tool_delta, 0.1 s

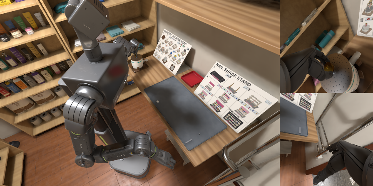R 39 786 205, 0 100 0, 96 0 -27, 81, tips 13 -10 103, 18 89 104, 3 90 105, -11 90 102, -24 88 86. L -125 777 1180, 0 100 0, 23 0 -97, 24, tips 12 -21 105, 20 -57 106, 5 -58 105, -8 -34 55, -18 -33 50. Base. Camera 925, -8 75 65, 99 11 0

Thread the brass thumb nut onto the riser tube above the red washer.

R500500500500500500500t500500500 L500500500500500502484t503489497i499505498m500504499r500500497l500500499 B500500500
